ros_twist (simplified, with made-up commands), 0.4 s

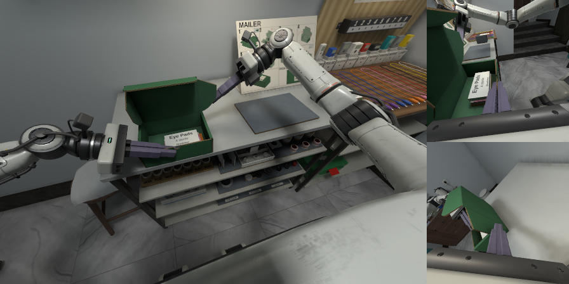R 576 -162 115, 1 82 -58, 57 -48 -67, 0. L 439 13 53, -3 -89 -45, -100 3 0, 3. Base. Head -18 49. Camera 144 -24 408, 62 -20 -76, -31 -95 0

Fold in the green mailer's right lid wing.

right_twist: {linear: {x: -0.089, y: 0.099, z: -0.001}, angular: {x: 0.00, y: 0.00, z: 0.00}}
right_gripper: {position: 0.000}
left_twist: {linear: {x: 0.000, y: 0.000, z: 0.000}, angular: {x: 0.00, y: 0.00, z: 0.00}}
left_gripper: {position: 0.000}
cmd_vel: {linear: {x: 0.000, y: 0.000}, angular: {z: 0.000}}
head: {pan: 0.00, tilt: 0.00}
